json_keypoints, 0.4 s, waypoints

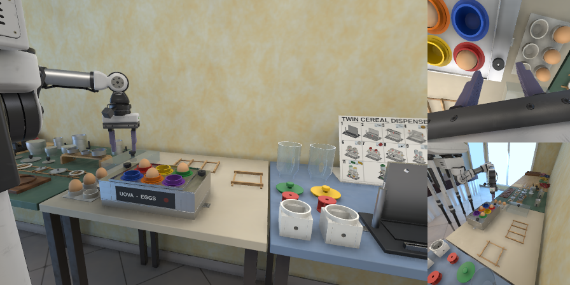R 618 42 168, 0 0 -100, -40 91 0, 57. Base. Camera -29 -446 370, 94 23 -23, 24 -97 1
{"arm": {"points": [617.7, 42.0, 287.8, 633.8, 7.0, 167.8, 602.8, 77.1, 167.7]}, "base": [0.0, 0.0, 0.000]}

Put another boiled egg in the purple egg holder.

{"arm": {"points": [609.3, 191.1, 229.0, 616.3, 154.2, 108.8, 603.5, 229.8, 109.3]}, "base": [0.1, 0.0, 0.000]}
